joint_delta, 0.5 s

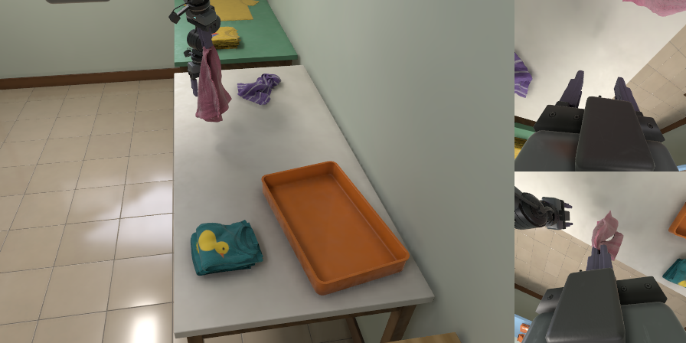R joints 92 35 -99 131 -70 -12 147, 353 -68 411, 12 22 -97, 61 -79 -11, 3. L joints 46 32 -90 96 -66 -38 78, 330 126 137, 0 -2 -100, -93 -37 0, 59. Torso joints 658. Base. Camera 310 -1389 933, 12 77 -63, 99 -16 0

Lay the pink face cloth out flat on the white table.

R500505500501505500440499 L527530508514518555385511 B500500500
